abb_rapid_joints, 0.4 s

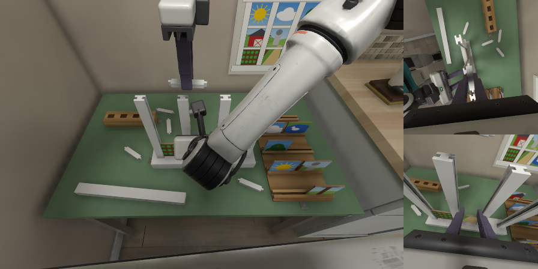R joints 112 0 -129 124 -130 77 -40, 451 -39 922, 72 -5 -70, -7 -100 0, 38. L joints 119 5 -105 71 -59 89 -37, 484 -3 1095, 0 0 -100, 99 -15 0, 17. Torso joints 379. Base. Head -5 53. Camera 144 -6 1340, 60 -5 -80, -9 -100 0
T_ROB_R: MoveAbsJ [112.4,0.5,-129.0,123.9,-130.2,77.0,-40.1], vmax, fine, tool0;
T_ROB_R: g_MoveTo 37.7;
T_ROB_L: MoveAbsJ [118.8,5.4,-105.2,70.8,-59.3,89.1,-37.1], vmax, fine, tool0;
T_ROB_L: g_MoveTo 16.7;
Set_torso [379.5];
Set_base [0.0,0.0,0.0];
Set_head [-5.0,53.0];

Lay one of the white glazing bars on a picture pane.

T_ROB_L: MoveAbsJ [118.5,0.5,-106.5,70.7,-57.8,85.7,-29.8], vmax, fine, tool0;
T_ROB_L: g_MoveTo 0.0;
Set_base [0.1,-0.1,0.0];
Set_head [-4.9,53.0];
